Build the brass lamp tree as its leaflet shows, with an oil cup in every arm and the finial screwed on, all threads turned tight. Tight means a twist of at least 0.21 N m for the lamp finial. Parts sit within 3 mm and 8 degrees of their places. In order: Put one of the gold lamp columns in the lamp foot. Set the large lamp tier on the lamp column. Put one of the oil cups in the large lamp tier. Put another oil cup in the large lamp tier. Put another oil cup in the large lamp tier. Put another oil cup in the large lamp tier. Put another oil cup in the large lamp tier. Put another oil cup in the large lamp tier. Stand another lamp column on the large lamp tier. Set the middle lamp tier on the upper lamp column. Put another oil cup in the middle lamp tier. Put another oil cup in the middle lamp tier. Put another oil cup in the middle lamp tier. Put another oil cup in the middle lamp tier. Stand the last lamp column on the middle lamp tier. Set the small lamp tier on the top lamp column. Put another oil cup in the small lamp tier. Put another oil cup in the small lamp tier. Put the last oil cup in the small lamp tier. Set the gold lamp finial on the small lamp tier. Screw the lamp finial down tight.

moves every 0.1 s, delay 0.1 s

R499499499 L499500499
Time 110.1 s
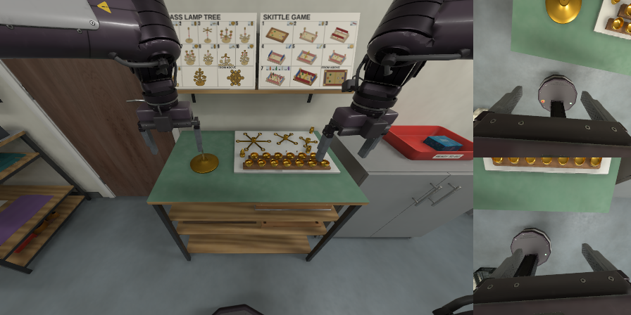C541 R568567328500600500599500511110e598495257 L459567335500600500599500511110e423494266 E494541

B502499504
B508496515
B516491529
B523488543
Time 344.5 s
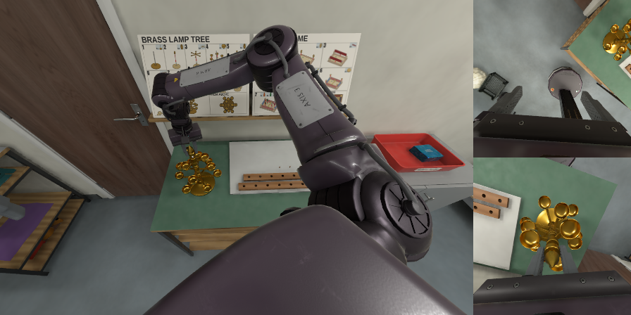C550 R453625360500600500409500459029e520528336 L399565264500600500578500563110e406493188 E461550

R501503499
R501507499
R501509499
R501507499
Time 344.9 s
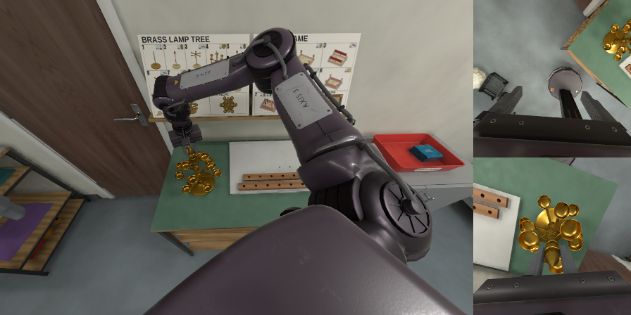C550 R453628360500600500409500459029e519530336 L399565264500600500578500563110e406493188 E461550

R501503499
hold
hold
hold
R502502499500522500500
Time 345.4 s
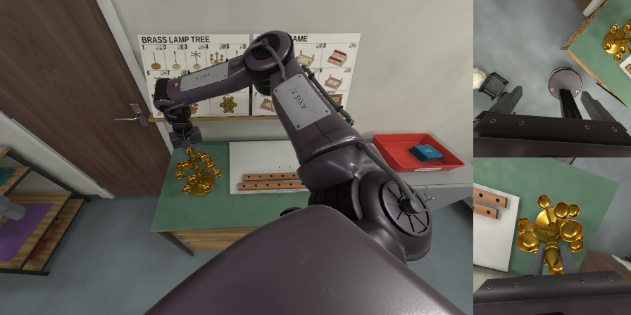C550 R452628360500600500409500459029e519530337 L399565264500600500578500563110e406493188 E461550

R502502500500544500500
R502502500500551500500
R502502500500552500500
R502502500500553501500
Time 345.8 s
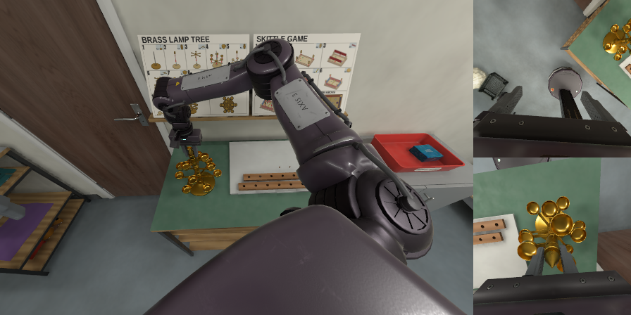C550 R452628360500600500400500510029e520534338 L399565264500600500578500563110e406493188 E461550

R502502500500553501500e499506501
R502502500500553500500
R502502500500552500500e497500499
R502502500500552500500
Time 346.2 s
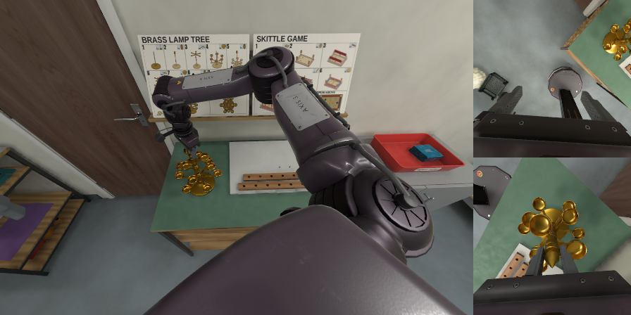C550 R452628360500600500438500578029e521537339 L399565264500600500578500563110e406493188 E461550

R502502500500553500500e496501499
R502502500500553500500
R502502500500552500500e498503500
R502502500500552500500e497500499
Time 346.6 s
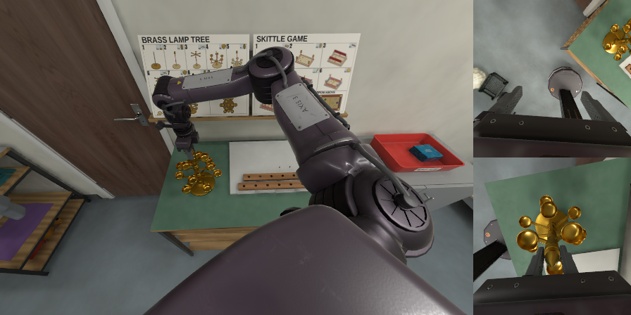C550 R452628360500600500512500599029e521537339 L399565264500600500578500563110e406493188 E461550

R502502500500552500500e497500499
R502502500500553500500
R502502500500552500500e499509501
R502502500500549501500
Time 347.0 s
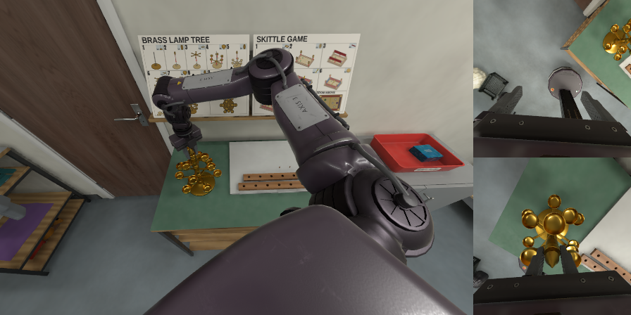C550 R453629360500600500579500561029e521538339 L399565264500600500578500563110e406493188 E461550

R502502500500546501500e502516503
R502502500500533500500e499520502
R502502500500514500500
hold
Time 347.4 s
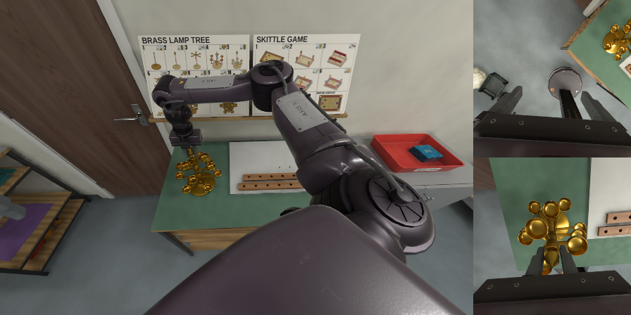C550 R453629360500600500600500501029e522544340 L399565264500600500578500563110e406493188 E461550

hold
R502502500500501501510
hold
R502502500500500500500
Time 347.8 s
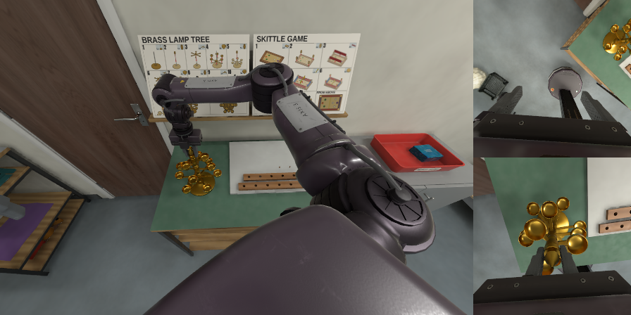C550 R453628360500600500600500498029e522544340 L399565264500600500578500563110e406493188 E461550

hold
hold
hold
hold
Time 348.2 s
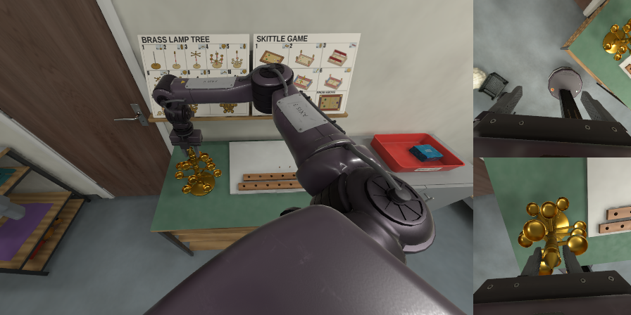C550 R453629360500600500600500498039e522545340 L399565264500600500578500563110e406493188 E461550

R501498498500486500500e496491498
R501498498500463500500e491478495
R501499499500450500500
R501499499500447500500e494487496
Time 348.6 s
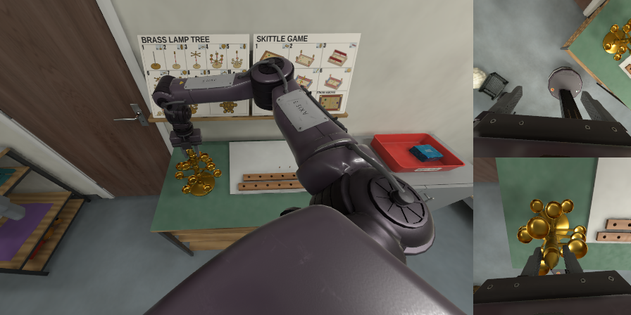C550 R453629360500600500597500525039e521540339 L399565264500600500578500563110e406493188 E461550

R501499499500447500500
R501499500501447500500
R502499500500447500500
R502499499500446500500
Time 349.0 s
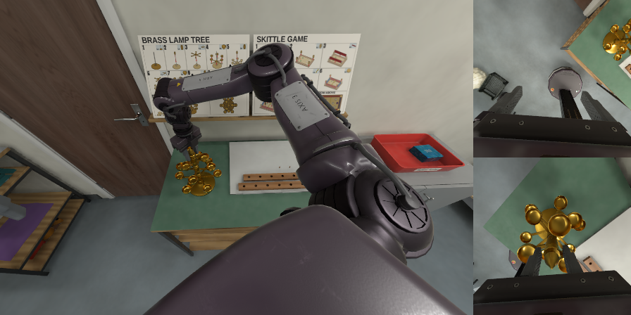C550 R453629360500600500539500592039e520534338 L399565264500600500578500563110e406493188 E461550

R501499499500446500500
R501499498500447500500
R501499499501447500500e496498498
R501499499500447500500e498504500
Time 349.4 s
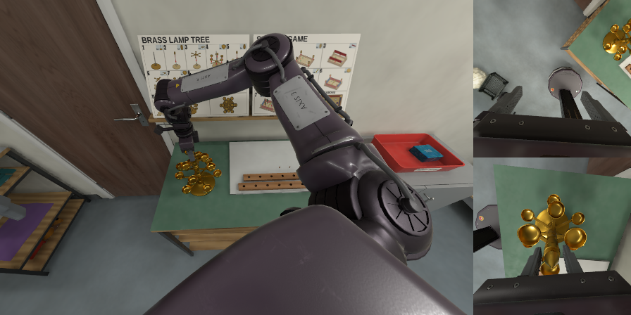C550 R453629360500600500469500595039e519531337 L399565264500600500578500563110e406493188 E461550

R501499500500447500500
R502499500500446500500e497501499
R501499499500446500500e499505501
R501499499500447500500
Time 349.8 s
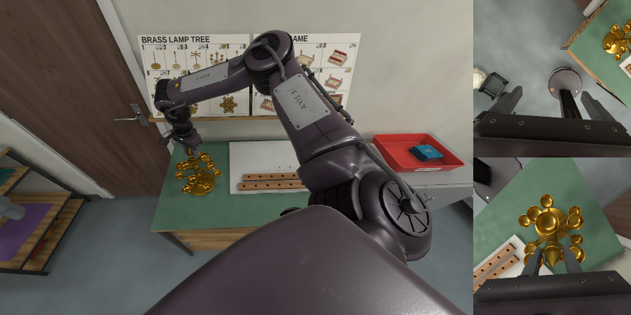C550 R453629360500600500409500541039e519530336 L399565264500600500578500563110e406493188 E461550

R502500499500447500500e497501499
R501499499500446500500e498504500
R501499499500446500500
R501499499500447500500e498500499
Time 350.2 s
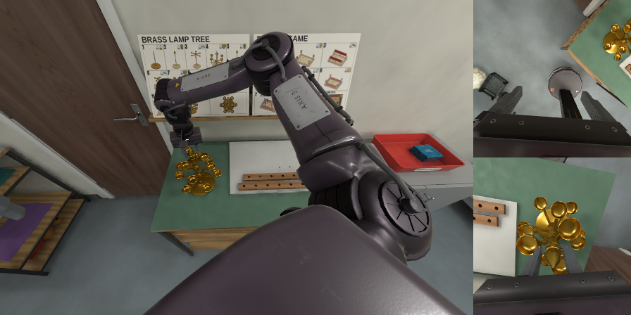C550 R453629360500600500408500461039e519531337 L399565264500600500578500563110e406493188 E461550

R501499499500447501500e499504501
R501499500500447501500e498502500
R502499499501447500500e497503500
R501499499501446500500e497503500
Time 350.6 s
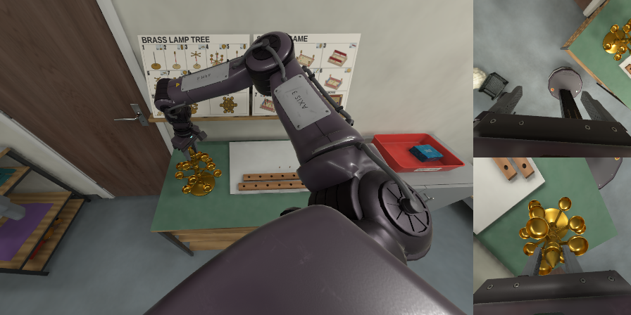C550 R453629360500600500475500403039e519531337 L399565264500600500578500563110e406493188 E461550

R501500499500446500500e496501499
R501500499500447500500e496502499
R501499499500447500500
R502499499500446500500
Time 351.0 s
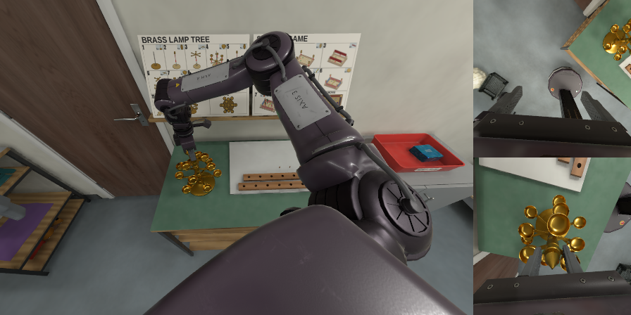C550 R453629360500600500554500416039e519530336 L399565264500600500578500563110e406493188 E461550

R501498499500460500500
R501499499500483500500
hold
hold
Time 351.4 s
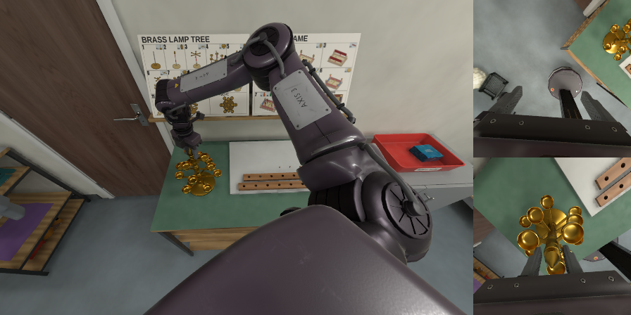C550 R453628360500600500586500449039e518527335 L399565264500600500578500563110e406493188 E461550

R502499499500500500461
hold
hold
hold
hold
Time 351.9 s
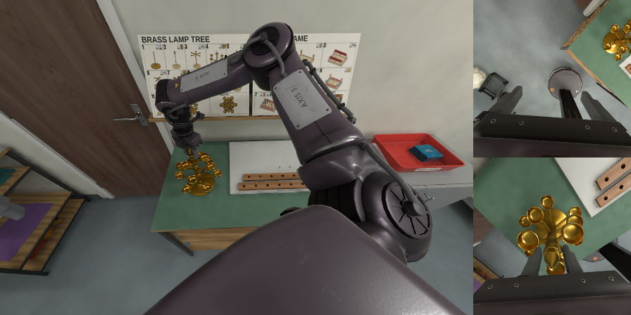C550 R453628360500600500586500449036e518527335 L399565264500600500578500563110e406493188 E461550

hold
R502500499500506500500
R502500499500525500500
R502500499500544500500
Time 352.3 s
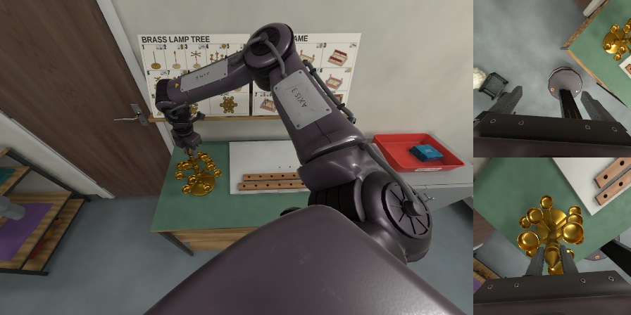C550 R453628360500600500581500441029e519527335 L399565264500600500578500563110e406493188 E461550

R502500499500552500500
R501500499500553500500
R501500499500553500500
R501500500500553500500
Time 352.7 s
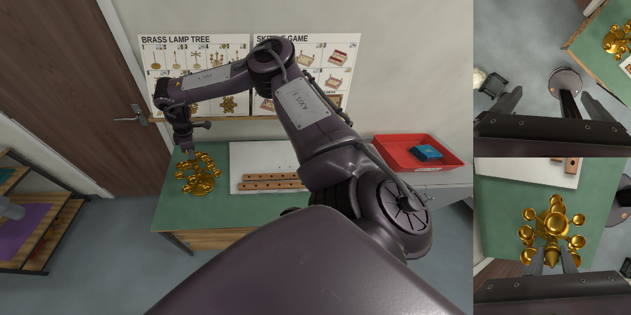C550 R453628360500600501516501401029e520533337 L399565264500600500578500563110e406493188 E461550

R501500500500553500500
R501500500500553501500e499506501
R501500500500553501500e497499499
R501500500500553500500e497501499
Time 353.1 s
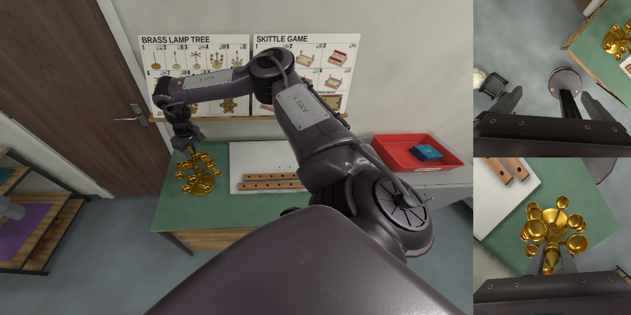C550 R453629360500600500431500427029e521537339 L399565264500600500578500563110e406493188 E461550

R502500500500553500500e498504500
R502500500500553501500e498502500
R502500500500553501500e497499499
R502500500500553501500e496500499
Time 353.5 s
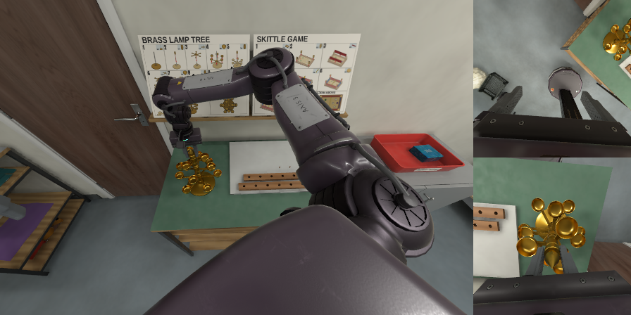C550 R453629360500600500401500490029e521537339 L399565264500600500578500563110e406493188 E461550

R502500500500553501500e496500499
R502500500500553501500
R502500500500553500500e497501499
R502500500500553500500
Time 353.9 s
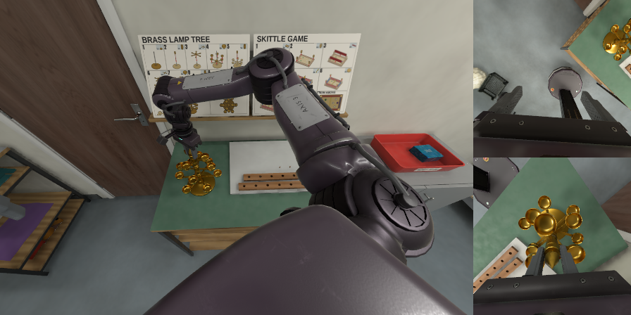C550 R453628360500600500432500573029e521537339 L399565264500600500578500563110e406493188 E461550

R503500500500553500500e499502500
R503500500500553500500e497499499
R503500500500553500500e497499499
R503500500500553500500e496501499
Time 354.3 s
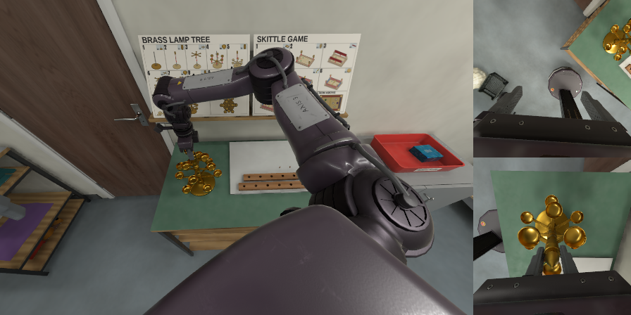C550 R453629360500600500496500600029e521537339 L399565264500600500578500563110e406493188 E461550

R503500500500553500500e497501499
R503500500500553500500e497500499
R503500499500553500500e498503500
R503500499500553500500
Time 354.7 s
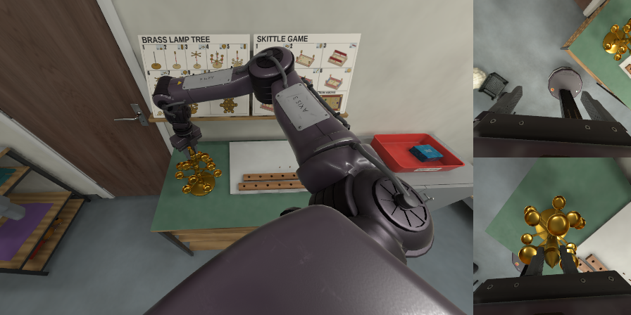C550 R453629360500600500570500572029e521537339 L399565264500600500578500563110e406493188 E461550

R502500499500553500500e499510501
R502500499500548500500
R502500499500528500500
R502500499500509500500
